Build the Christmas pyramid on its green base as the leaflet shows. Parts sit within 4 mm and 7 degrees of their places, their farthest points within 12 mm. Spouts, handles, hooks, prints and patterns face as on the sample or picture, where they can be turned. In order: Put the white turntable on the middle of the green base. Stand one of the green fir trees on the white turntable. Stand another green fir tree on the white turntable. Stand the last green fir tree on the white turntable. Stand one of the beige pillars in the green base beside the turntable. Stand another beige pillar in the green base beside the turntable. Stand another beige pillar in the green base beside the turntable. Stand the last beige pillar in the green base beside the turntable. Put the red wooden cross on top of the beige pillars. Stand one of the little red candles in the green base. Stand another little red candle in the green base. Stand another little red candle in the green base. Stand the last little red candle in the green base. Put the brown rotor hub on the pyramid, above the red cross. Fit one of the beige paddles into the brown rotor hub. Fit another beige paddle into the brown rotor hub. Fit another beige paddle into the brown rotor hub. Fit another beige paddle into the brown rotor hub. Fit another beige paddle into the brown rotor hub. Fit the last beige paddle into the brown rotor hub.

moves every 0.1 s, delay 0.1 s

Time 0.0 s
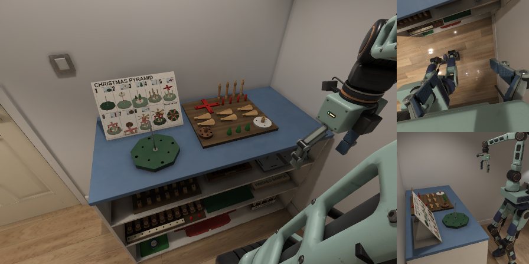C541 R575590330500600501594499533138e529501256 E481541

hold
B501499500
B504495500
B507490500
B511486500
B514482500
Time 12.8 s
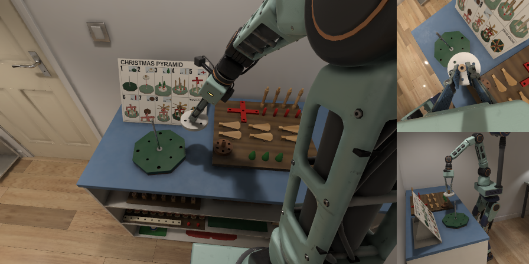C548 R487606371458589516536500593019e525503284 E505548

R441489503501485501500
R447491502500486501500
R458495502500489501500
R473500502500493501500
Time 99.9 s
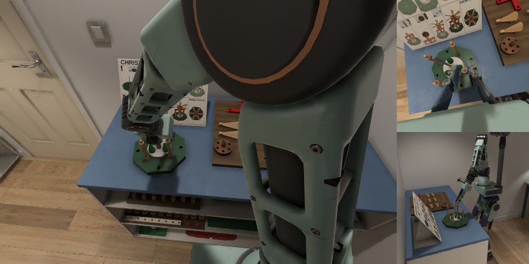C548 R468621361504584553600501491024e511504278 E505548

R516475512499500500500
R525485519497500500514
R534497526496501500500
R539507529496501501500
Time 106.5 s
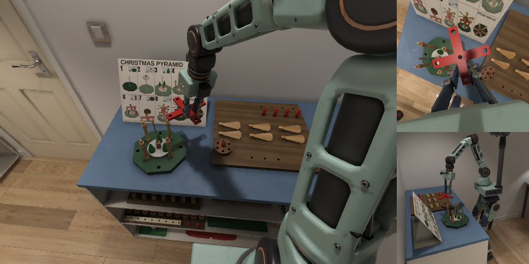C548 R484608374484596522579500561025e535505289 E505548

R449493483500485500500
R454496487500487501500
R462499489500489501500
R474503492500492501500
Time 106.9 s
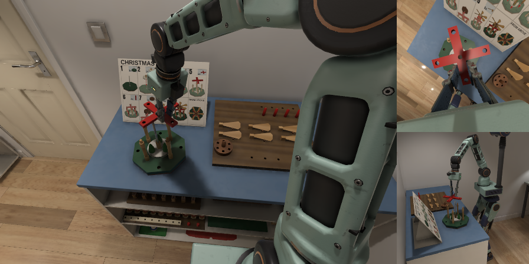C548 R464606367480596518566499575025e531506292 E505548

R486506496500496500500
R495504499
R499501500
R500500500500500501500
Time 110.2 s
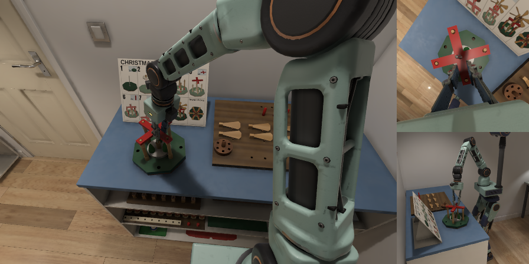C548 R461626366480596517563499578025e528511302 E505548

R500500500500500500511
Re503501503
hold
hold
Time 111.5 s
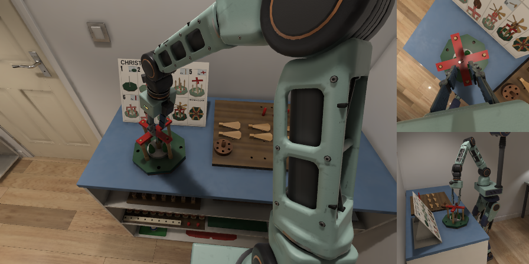C548 R457621369480597517563499578036e527513304 E505548

R486501512
R491504508
R495507504
R498509501
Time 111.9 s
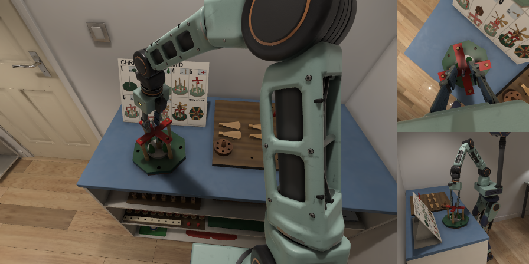C548 R453623373480597517563499578036e524516308 E505548

R500509500
R501512499
R501516500
R501517500
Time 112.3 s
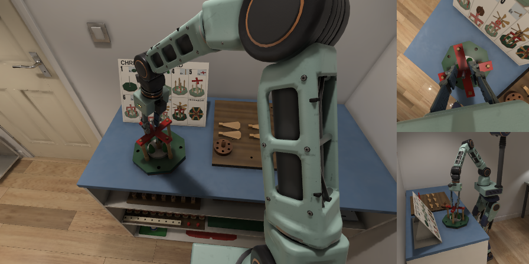C548 R452624374479596518563499578036e523517309 E505548

R501519499
hold
hold
R501514500
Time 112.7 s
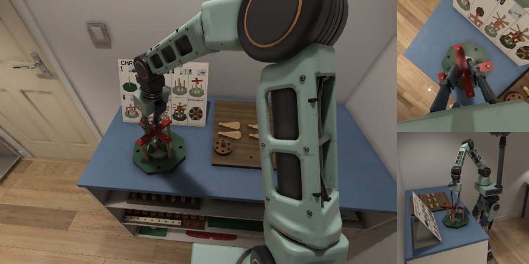C548 R452624374479596518563499578036e523517309 E505548

R501508500
R501503500
R501498499
R501497499
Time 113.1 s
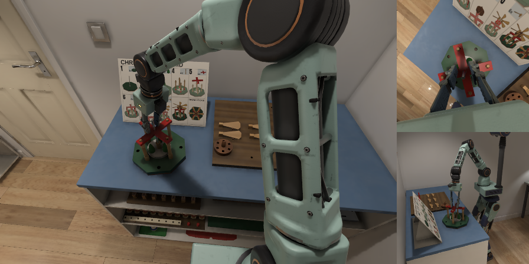C548 R453624373480597517563499578036e524516308 E505548

hold
hold
hold
R504497497
R509493493
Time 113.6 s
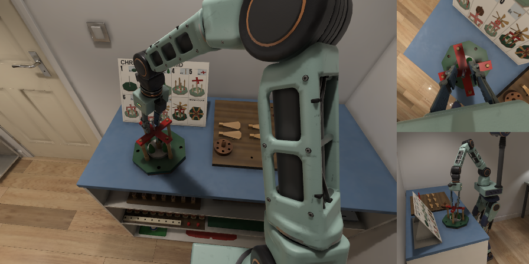C548 R453623373480597517563499578036e524516307 E505548

R516487488
R522485484
R530486488499502500500
R536491496499505500490
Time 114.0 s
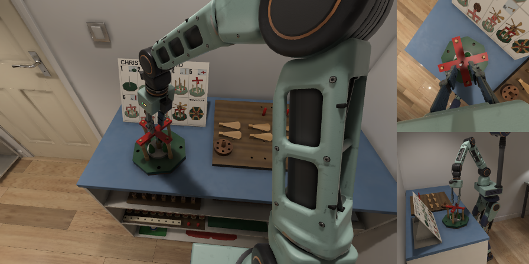C548 R461618368480596517563499577036e530509298 E505548

R542498509499508500500
R546504518499510499500
R548508524499511499500
R547510525499511499500
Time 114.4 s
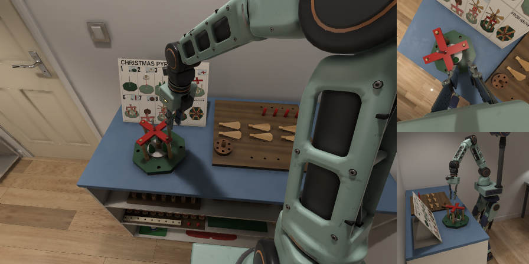C548 R480617372482597519573500569026e536508296 E505548

R547510526499511500500
R546509526500511500500
R547509526500512499500
R547509526500512499500
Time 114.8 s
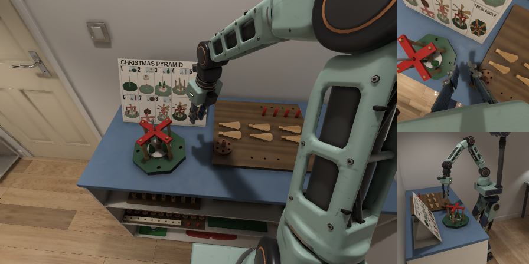C548 R500621384486597520583501556026e541511300 E505548

R546510525499512499500
R547510525499511499500e516513514
R546509526500511500500
R547509526500512500500
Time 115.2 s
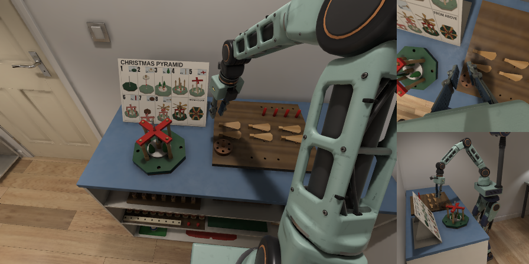C548 R521625395490597521591501540026e549516307 E505548

R546509525500511499500
R546510525500511499500
R547510526500512499500
R546510526500512499500
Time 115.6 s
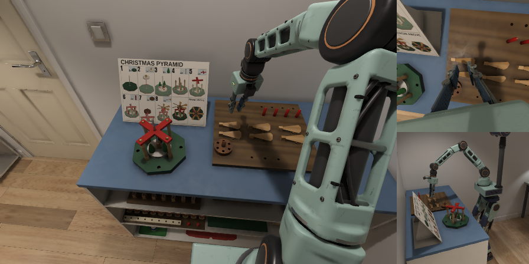C548 R542629406494597521597501524026e554524314 E505548

R545509526500511499500
R547510526500511499500
R547510526500511499500
R545510525500511500500
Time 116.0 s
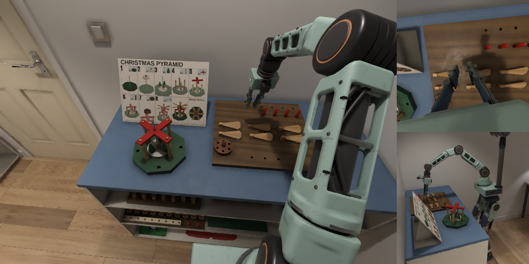C548 R562633418498598521600501507026e559535322 E505548

R540510522500510500500
R533511518501508499500
R520511512501505499500
R510509506501503499500
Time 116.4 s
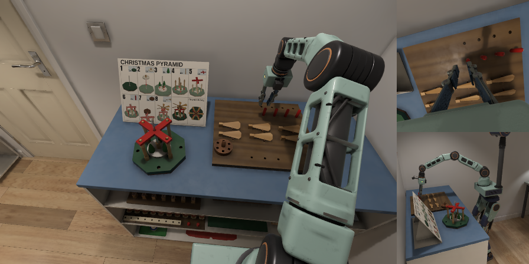C548 R577637426500598521600501494026e563546328 E505548

R504505502
hold
hold
hold
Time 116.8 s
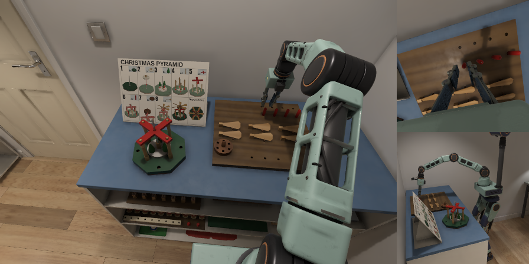C548 R580640427502598521600500491026e563549329 E505548

R500503500
R500507500
R500513500
R500517500
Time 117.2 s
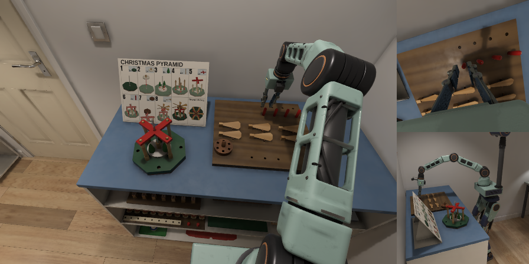C548 R580642427502598521600500491026e564550330 E505548

R500519500
R500517500
R500513499
R500507500
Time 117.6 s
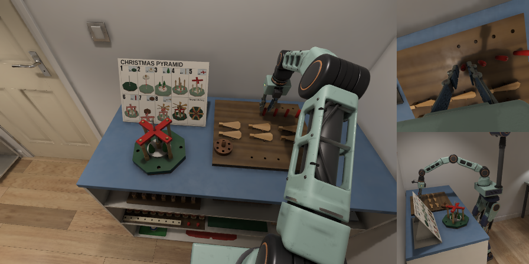C548 R580650427502598521600500491026e564553331 E505548

R500503500
R500501500
R500500500500500500474
hold
